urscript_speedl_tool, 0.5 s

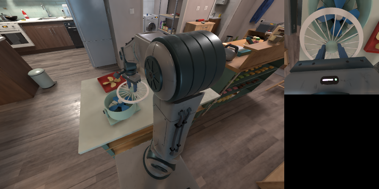R -63 416 456, 1 100 1, -75 0 66, 40. Base. Head -22 46. Camera 600, 0 72 69, 100 0 0

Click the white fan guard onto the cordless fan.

speedl(in_tool([0.158, 0.066, -0.005, -0.02, -0.01, -0.84]), a=5)
rq_move(254)
set_base([0.000, 0.000, 0.000])
set_head([0.00, 0.00])
